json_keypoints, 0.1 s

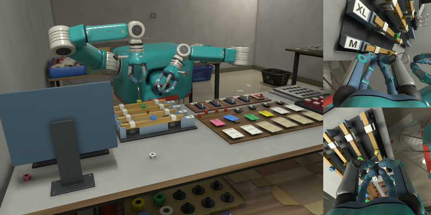R 327 -228 977, -1 -1 -100, -23 97 -1, 17, tips 0 -16 121, 13 0 121, 0 14 120, -14 0 121. L 328 -114 917, 21 -68 -71, 82 -27 50, 3, tips 0 8 123, 8 0 121, 0 -8 121, -8 0 122. Base. Camera 1358 -677 1241, -83 45 -33, 49 87 -4
{"right": {"points": [328.7, -225.9, 1097.3, 331.2, -245.3, 977.6, 322.8, -209.8, 977.2], "thumb": [0.0, -15.7, 121.3], "index": [13.4, 0.0, 120.7], "middle": [0.0, 14.2, 120.4], "ring": [-13.7, 0.0, 120.6]}, "left": {"points": [303.6, -33.0, 1002.1, 337.7, -117.2, 922.9, 319.1, -111.1, 911.7], "thumb": [0.0, 7.8, 122.8], "index": [7.6, 0.0, 121.3], "middle": [0.0, -8.1, 121.4], "ring": [-7.9, 0.0, 122.3]}, "base": [0.0, 0.0, 0.000]}

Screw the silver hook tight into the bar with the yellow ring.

{"right": {"points": [324.6, -229.4, 1098.1, 331.5, -251.1, 978.0, 316.7, -207.5, 978.1], "thumb": [0.0, -20.1, 123.4], "index": [20.1, 0.0, 123.1], "middle": [0.0, 19.5, 122.7], "ring": [-19.4, 0.0, 122.9]}, "left": {"points": [302.7, -30.8, 1002.1, 335.6, -114.7, 922.1, 319.1, -109.3, 912.2], "thumb": [0.0, 5.6, 121.8], "index": [6.1, 0.0, 120.9], "middle": [0.0, -6.4, 120.6], "ring": [-5.0, 0.0, 120.7]}, "base": [-0.1, 0.0, 0.000]}
